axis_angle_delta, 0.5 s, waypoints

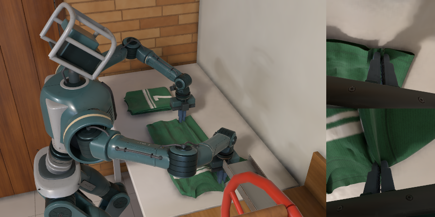R 515 -256 819, 0 0 -100, 100 2 0, 4. L 503 174 817, -1 1 -100, 100 2 -1, 4. Base. Camera -5 -1207 1863, 24 80 -56, 96 -29 -1

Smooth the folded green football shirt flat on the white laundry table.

right position: -0.6 0.0 2.7; rotation: -0.21 0.98 0.05 1.2; gripper: 0.6
left position: -0.6 0.0 2.6; rotation: -0.04 1.00 -0.07 0.9; gripper: 0.5
base: 0.0 0.0 0.0
